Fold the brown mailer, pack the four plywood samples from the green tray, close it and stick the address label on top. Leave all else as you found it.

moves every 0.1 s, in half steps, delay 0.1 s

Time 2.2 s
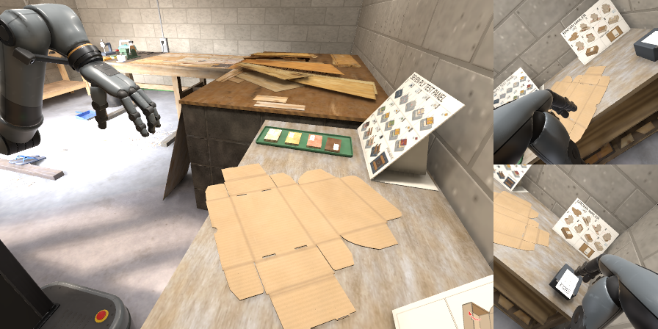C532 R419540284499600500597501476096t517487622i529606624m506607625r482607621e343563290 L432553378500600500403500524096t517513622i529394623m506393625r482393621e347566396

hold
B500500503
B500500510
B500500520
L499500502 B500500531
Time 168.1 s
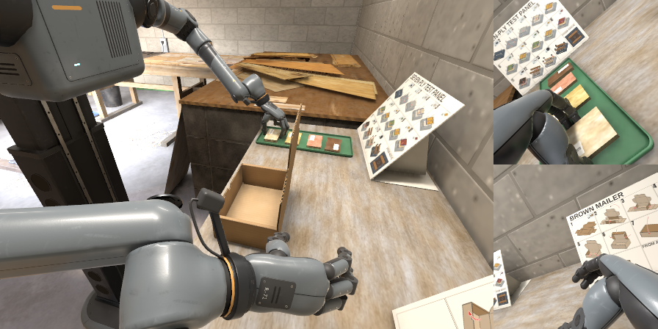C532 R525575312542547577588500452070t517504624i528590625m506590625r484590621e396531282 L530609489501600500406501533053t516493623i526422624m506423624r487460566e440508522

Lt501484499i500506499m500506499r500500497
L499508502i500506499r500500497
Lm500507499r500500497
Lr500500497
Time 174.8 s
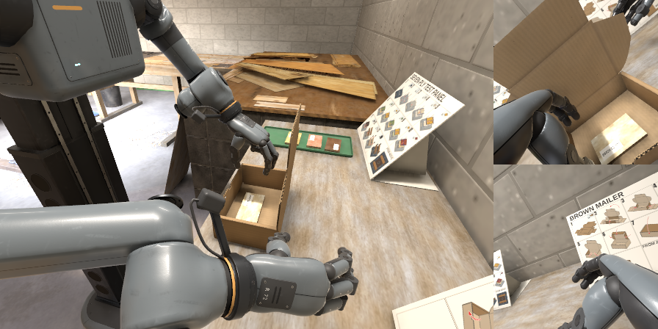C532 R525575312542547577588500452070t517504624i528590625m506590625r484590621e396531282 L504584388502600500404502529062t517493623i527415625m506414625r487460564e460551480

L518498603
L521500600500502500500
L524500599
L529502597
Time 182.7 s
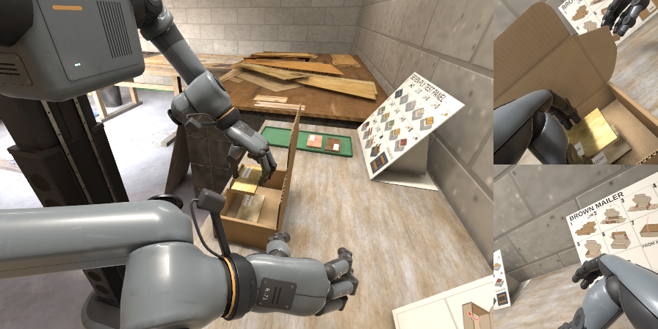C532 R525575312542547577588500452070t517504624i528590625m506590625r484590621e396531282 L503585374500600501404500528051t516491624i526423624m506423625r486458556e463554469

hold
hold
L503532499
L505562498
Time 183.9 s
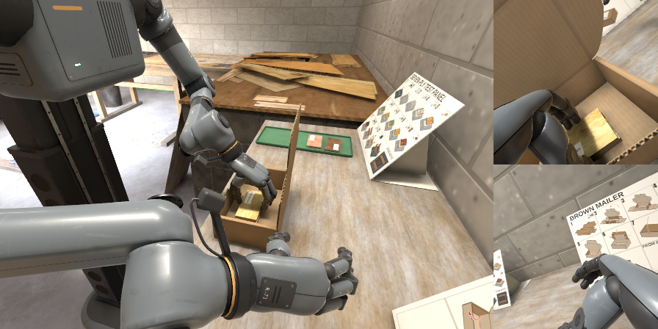C532 R525575312542547577588500452070t517504624i528590625m506590625r484590621e396531282 L504606374501600500404501528051t516491623i526423624m506423625r486458556e459556469

hold
L500502500
Lt501489499i500505500m500505499
L500500500t500496500i500502500m500502500
L500498500t500501500i500499500m500499500
L500496500t500501500i500499500m500499500
L500494500t500502500i500498500m500498500
L500480500t500502500i500498500m500498500
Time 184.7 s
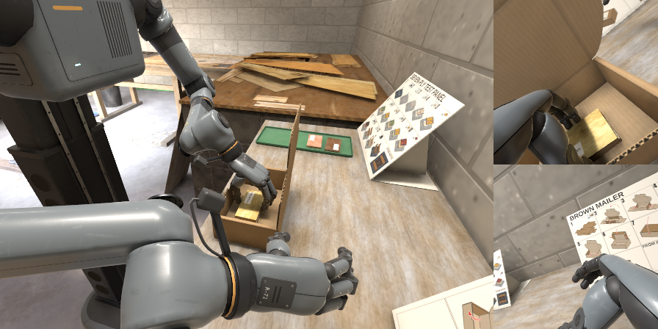C532 R525575312542547577588500452070t517504624i528590625m506590625r484590621e396531282 L504606374501600500404501528054t516492623i526422625m506421625r486458556e459556469

L499462502t500504500i501494500m500494500r500501502
L498434504t501502500i501493500m500493500r500501505e513490505
L495414511t501499500r500500506e518488510
L497422538r500501506e507486531
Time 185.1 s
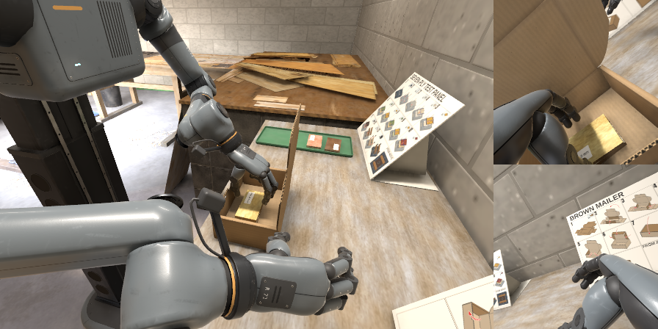C532 R525575312542547577588500452070t517504624i528590625m506590625r484590621e396531282 L504597374501600500404501528062t516495623i527417625m506416625r487459558e461555470

L500440567r500501505e493480558
L504466588r500501504e482472579
L509486599500502500500t500499500
L515496599
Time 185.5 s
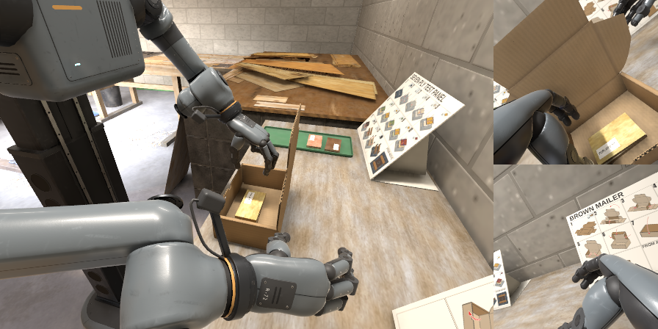C532 R525575312542547577588500452070t517504624i528590625m506590625r484590621e396531282 L504584384501600499404502528063t517493623i527414625m506414625r487460564e460550482

L518498598r500500501
L522500598502500501500
L527502596e470432577
L538502591
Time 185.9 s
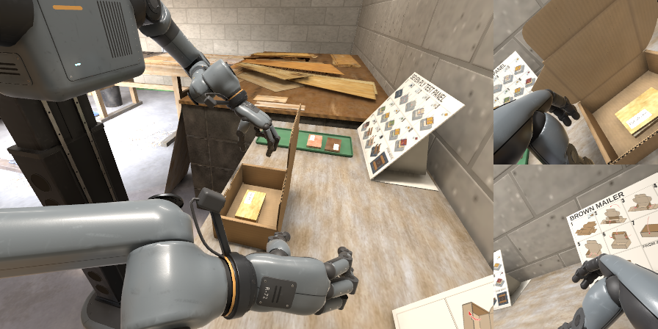C532 R525575312542547577588500452070t517504624i528590625m506590625r484590621e396531282 L508584409501600500404501529062t517493623i527414625m506414625r487460567e451540502

L550504588
L560506581500502500500
L567506573
L572506571
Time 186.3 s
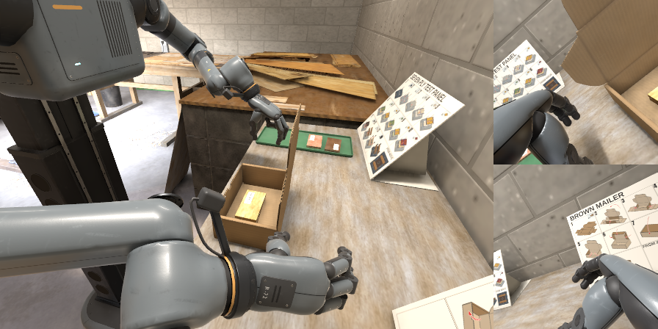C532 R525575312542547577588500452070t517504624i528590625m506590625r484590621e396531282 L519584429501600500405501530062t517493623i527414625m506414625r487460567e447526513

L572508571t500501500i500498500m500498500e512462512
L570508570e516464509
L572506571501500498500m500499500
L572506571t500501500
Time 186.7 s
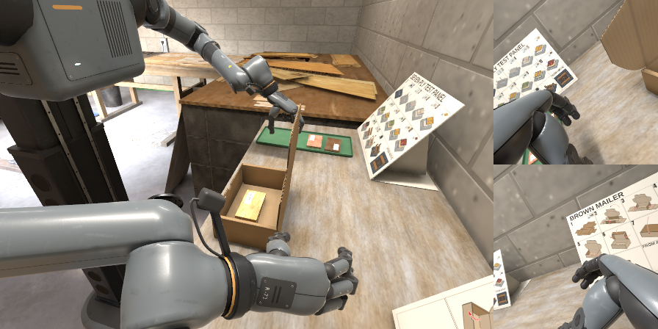C532 R525575312542547577588500452070t517504624i528590625m506590625r484590621e396531282 L535586445501600500405501530064t517493623i527413625m506412625r487460567e450517516

L572506571
L570510570500502500500
L571512569
L571516569
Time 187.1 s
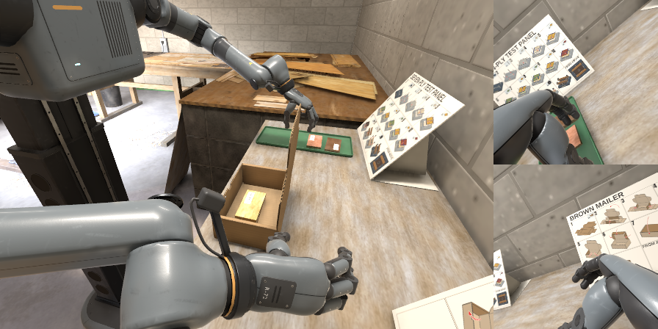C532 R525575312542547577588500452070t517504624i528590625m506590625r484590621e396531282 L551588461501600500405501531065t517494623i527412625m506412625r487460567e455513515

L572520567
L572526567
L566526560
L539516536
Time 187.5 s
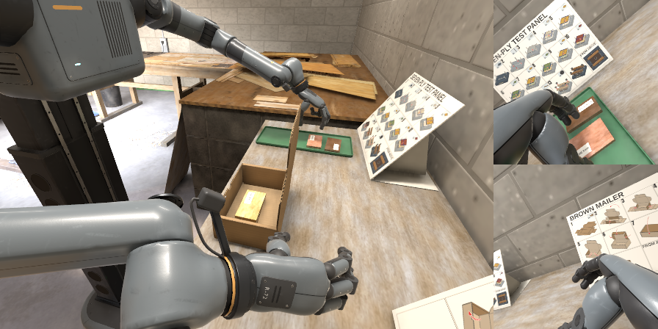C532 R525575312542547577588500452070t517504624i528590625m506590625r484590621e396531282 L565591474501600499405501531065t517494623i527412625m506412625r487460567e463515510

hold
hold
L498498499
hold
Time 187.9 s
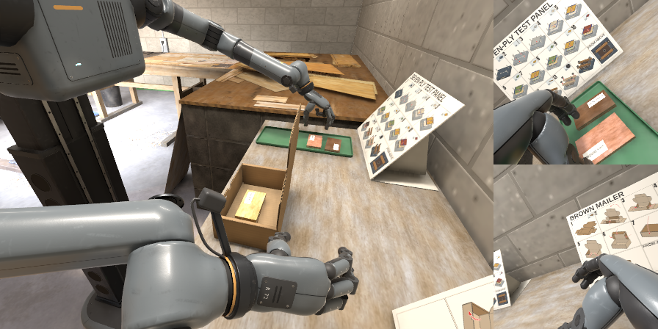C532 R525575312542547577588500452070t517504624i528590625m506590625r484590621e396531282 L572594480501600500405501531065t517494623i527412625m506412625r487460567e467516508

L498504499501500503500t500502500i500499500m500499500
L483514495504502510500
L466526493507502520500
L459532489509500525500
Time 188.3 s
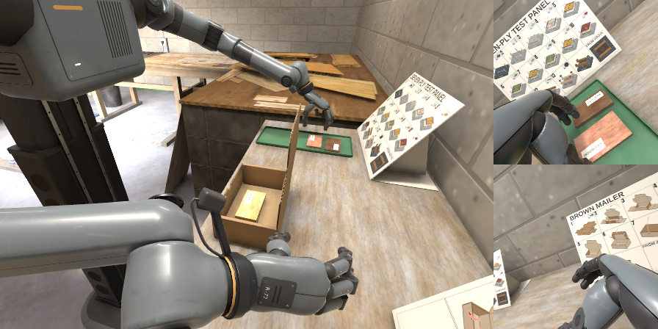C532 R525575312542547577588500452070t517504624i528590625m506590625r484590621e396531282 L570596480498600501405497532067t516495623i527412625m506412625r487460567e467516507

L461534490507500525500
L476536494505500515500
L494534500
L495522502
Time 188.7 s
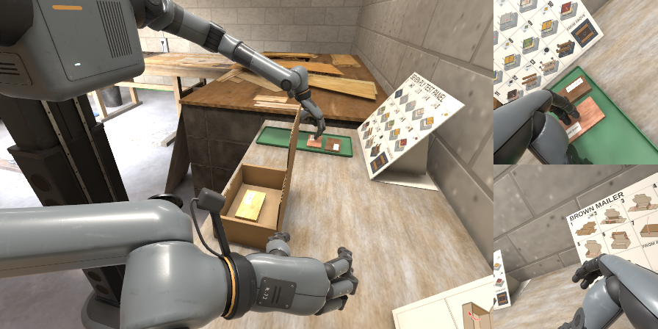C532 R525575312542547577588500452070t517504624i528590625m506590625r484590621e396531282 L562603479482598506407481531067t516496623i527412625m506411625r487460567e468518506

L487512505m500498500
L484512506i500498500
L484508506
L487488505
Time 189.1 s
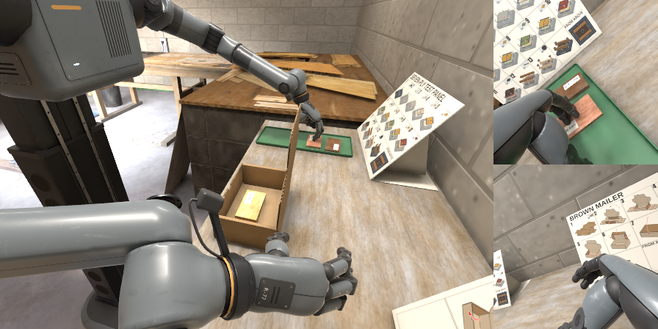C532 R525575312542547577588500452070t517504624i528590625m506590625r484590621e396531282 L561605479483598506407482531068t516496623i527410625m506411624r487460567e467519506

L495468502501500503500i500501500
L515466495497500492500i500501500
L528480490493500480500
L535488489491500475500
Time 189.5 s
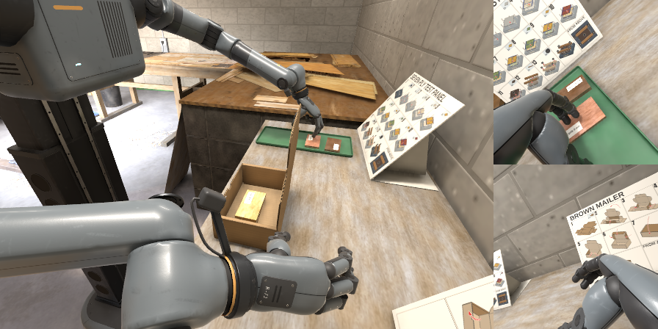C532 R525575312542547577588500452070t517504624i528590625m506590625r484590621e396531282 L561600479485599505406484531069t516496623i527411625m506410625r487460567e466516508

L533492488490500476500
L520494493495500485500
hold
L500500500
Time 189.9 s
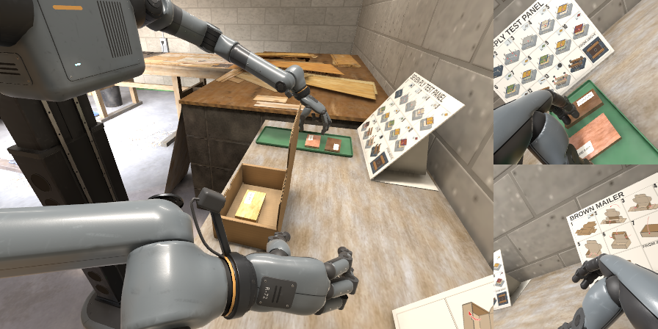C532 R525575312542547577588500452070t517504624i528590625m506590625r484590621e396531282 L568598477501600500405501532069t516496623i527411625m506410625r487460567e464518508

hold
L502504501
L511518511500502500500
L518536520500504500500
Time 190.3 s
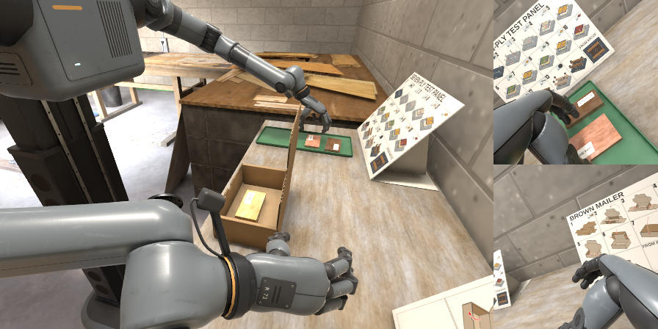C532 R525575312542547577588500452070t517504624i528590625m506590625r484590621e396531282 L568598477501600500405501532069t516496623i527411625m506410625r487460567e465519508

L514542514
L505542504e511516483
L500532500
L500518500t500497500i500503500m500503500
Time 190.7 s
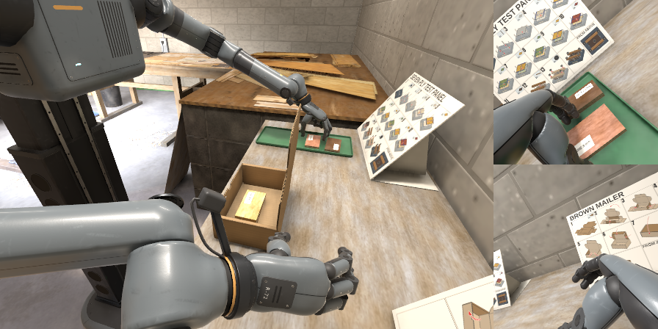C532 R525575312542547577588500452070t517504624i528590625m506590625r484590621e396531282 L571606479501600500406501534069t516496623i527411625m506410625r487460567e468522504

L500510500t500491500i499509500m500508500
L500508500t501487500i499513500m500512500
L502508501t501487500i499512500m500512500
Lt501487500i500505500m500506500
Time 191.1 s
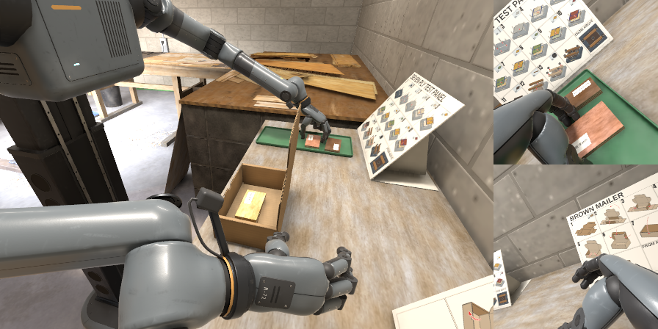C532 R524575312542547577588500452070t517504624i528590625m506590625r484590621e396531282 L571609479501600500406501534059t516493623i527418625m506417625r487460567e469523503

L502508501t501500500i500499500m500505500
Lt501495500i500502500m500501500
Lt501490500i500505500m500503499r500500497
Lt501484499i499507499m500504499
L499506502r500500497
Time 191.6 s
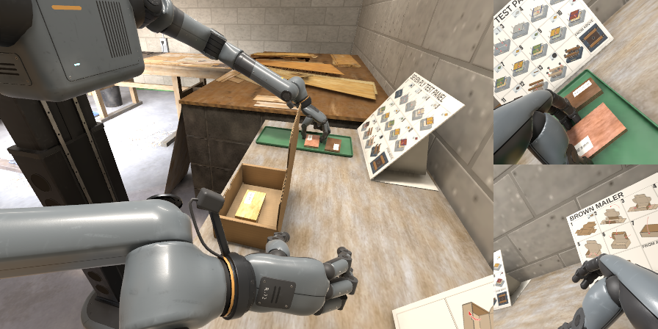C532 R525575312542547577588500452070t517504624i528590625m506590625r484590621e396531282 L571609479501600500406501534053t516492623i526422625m506423625r487460566e469523502

L499492502t501484499i499507499m500506499r500500497
L498472499r500500497
L490440492i499508499
L476420479r500500497
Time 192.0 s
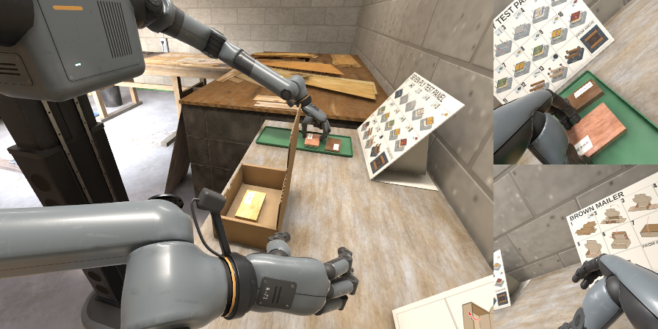C532 R525575312542547577588500452070t517504624i528590625m506590625r484590621e396531282 L571606479501600500406501534051t516490623i526422625m506423625r487459562e468522504

L453434457500498500500
L433462437
L426480428r500499498
L425486425
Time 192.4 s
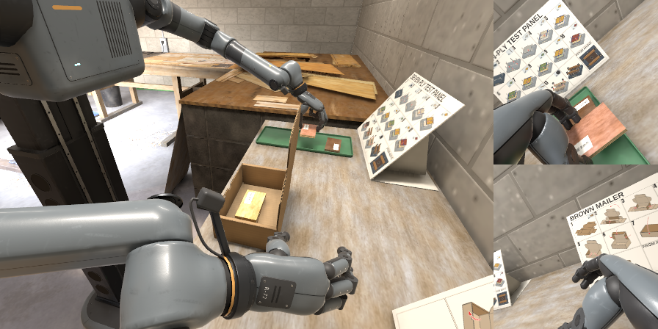C532 R525575312542547577588500452070t517504624i528590625m506590625r484590621e396531282 L562593470501600501405501533051t516490623i526422625m506423625r487459559e461515512

L424488427499498502500
L422486427r500499498
L423486425
L424486427500498500500
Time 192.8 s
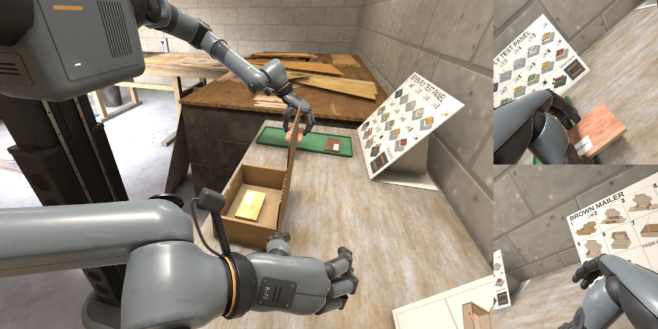C532 R525575312542547577588500452070t517504624i528590625m506590625r484590621e396531282 L545590454501600500405501532051t516490623i526422625m506423625r487458557e453516515

L424486427e485518500
L424486427
L424486427499500502500
L425488425
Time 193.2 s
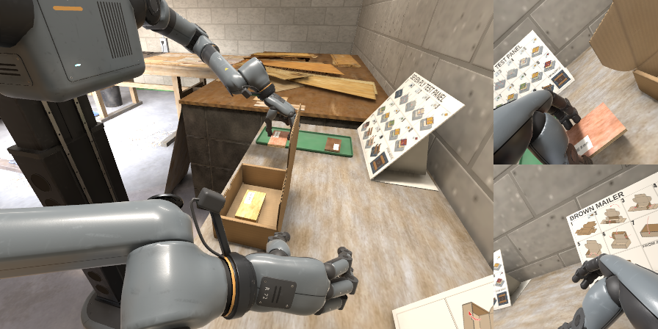C532 R525575312542547577588500452070t517504624i528590625m506590625r484590621e396532282 L528587438501600501405501531051t516490623i526422625m506423625r486458556e449520515

L429490421
L438490416499498502500
L451492408
L465496401e537564431
